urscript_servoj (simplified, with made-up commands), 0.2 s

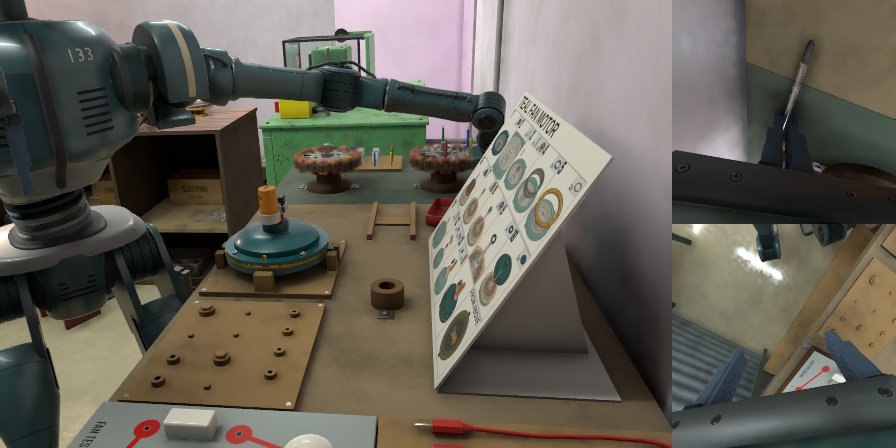R joints 108 38 -81 116 -69 101 -99, 357 -119 236, 0 0 -100, 0 100 0, 92. L joints 34 78 -39 42 59 -68 105, 294 833 11, -11 46 -88, -68 -68 -27, 5. Torso joints 335. Base. Camera 1004 -118 386, -76 53 -36, 59 81 -5
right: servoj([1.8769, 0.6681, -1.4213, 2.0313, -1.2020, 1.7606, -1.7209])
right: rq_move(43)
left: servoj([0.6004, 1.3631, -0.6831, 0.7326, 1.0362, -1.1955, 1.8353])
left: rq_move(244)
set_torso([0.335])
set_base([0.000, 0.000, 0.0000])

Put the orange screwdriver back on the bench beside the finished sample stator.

right: servoj([1.8774, 0.6666, -1.4213, 2.0301, -1.2017, 1.7611, -1.7205])
left: servoj([0.6042, 1.3590, -0.6828, 0.7243, 1.0348, -1.1940, 1.8296])
left: rq_move(255)
set_base([0.000, 0.000, -0.0003])
